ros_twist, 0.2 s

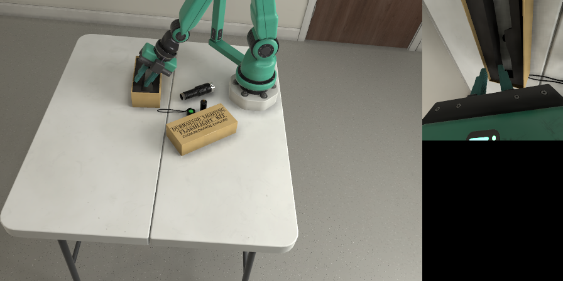R 311 -216 81, 45 -31 -84, -64 54 -54, 25. Camera 860 618 920, -49 -45 -75, -73 68 7

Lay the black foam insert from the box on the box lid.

twist: {linear: {x: 0.015, y: -0.007, z: -0.051}, angular: {x: 0.00, y: 0.00, z: 0.00}}
gripper: {position: 0.025}
